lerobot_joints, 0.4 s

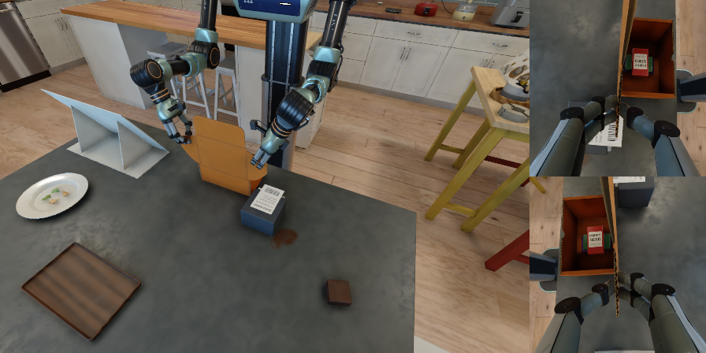R joints 17 0 85 25 -100 7, 512 -138 950, 1 42 -91, 100 -2 0, 0, tips 0 -8 144, 12 6 146, -12 5 146. L joints 18 0 83 26 -101 5, 517 140 951, 0 -42 -91, -100 0 0, 0, tips 0 8 145, 12 -6 146, -12 -6 146. Torso joints 875. Base. Camera 1076 378 1469, -67 -26 -69, -38 92 3
{"right_j1.pos": 17.0, "right_j2.pos": -0.1, "right_j3.pos": 85.2, "right_j4.pos": 25.5, "right_j5.pos": -100.5, "right_j6.pos": 6.5, "right_grip.pos": 0, "right_thumb_x.pos": 0.0, "right_thumb_y.pos": -8.5, "right_thumb_z.pos": 144.3, "right_index_x.pos": 11.5, "right_index_y.pos": 5.7, "right_index_z.pos": 145.8, "right_middle_x.pos": -11.5, "right_middle_y.pos": 5.3, "right_middle_z.pos": 146.0, "left_j1.pos": 18.5, "left_j2.pos": 0.2, "left_j3.pos": 83.2, "left_j4.pos": 25.7, "left_j5.pos": -100.7, "left_j6.pos": 4.8, "left_grip.pos": 0, "left_thumb_x.pos": 0.0, "left_thumb_y.pos": 8.0, "left_thumb_z.pos": 144.5, "left_index_x.pos": 11.5, "left_index_y.pos": -5.9, "left_index_z.pos": 145.8, "left_middle_x.pos": -11.5, "left_middle_y.pos": -6.2, "left_middle_z.pos": 146.0, "t1.pos": 874.8, "forward.pos": 0.0, "left.pos": 0.0, "turn_left.pos": 0.0}

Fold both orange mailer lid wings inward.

{"right_j1.pos": 13.7, "right_j2.pos": 0.1, "right_j3.pos": 89.4, "right_j4.pos": 26.3, "right_j5.pos": -99.6, "right_j6.pos": 23.3, "right_grip.pos": 0, "right_thumb_x.pos": 0.0, "right_thumb_y.pos": 13.7, "right_thumb_z.pos": 130.6, "right_index_x.pos": 11.5, "right_index_y.pos": -11.7, "right_index_z.pos": 136.3, "right_middle_x.pos": -11.5, "right_middle_y.pos": -14.4, "right_middle_z.pos": 135.8, "left_j1.pos": 15.1, "left_j2.pos": 0.4, "left_j3.pos": 87.7, "left_j4.pos": 26.6, "left_j5.pos": -100.1, "left_j6.pos": 21.8, "left_grip.pos": 0, "left_thumb_x.pos": 0.0, "left_thumb_y.pos": -14.9, "left_thumb_z.pos": 131.2, "left_index_x.pos": 11.5, "left_index_y.pos": 12.7, "left_index_z.pos": 136.1, "left_middle_x.pos": -11.5, "left_middle_y.pos": 12.4, "left_middle_z.pos": 136.3, "t1.pos": 874.9, "forward.pos": 0.0, "left.pos": 0.2, "turn_left.pos": 0.0}
